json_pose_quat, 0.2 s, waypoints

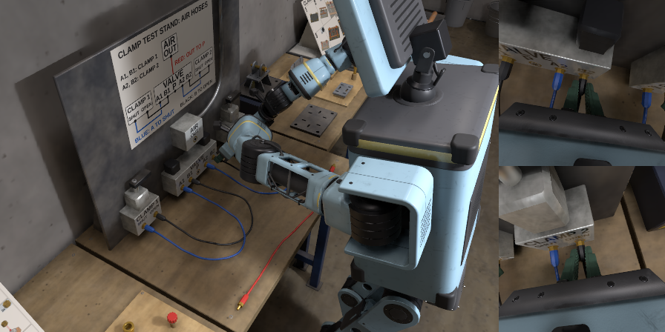R 610 -271 70, 59 1 -81, 0 -100 -2, 14. L 609 -82 70, 58 0 -82, 0 -100 1, 14. Base. Camera -71 878 1082, 38 -64 -67, -86 -51 1
{"right": {"position": [0.610, -0.271, 0.070], "rotation": [0.007, -0.951, 0.003, -0.309], "gripper": 0.014}, "left": {"position": [0.609, -0.082, 0.070], "rotation": [0.002, 0.953, 0.003, 0.303], "gripper": 0.014}, "base": [0.000, 0.000, 0.000]}

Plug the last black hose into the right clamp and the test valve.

{"right": {"position": [0.622, -0.271, 0.070], "rotation": [0.008, -0.949, 0.002, -0.315], "gripper": 0.000}, "left": {"position": [0.622, -0.082, 0.070], "rotation": [0.004, 0.950, 0.001, 0.311], "gripper": 0.000}}
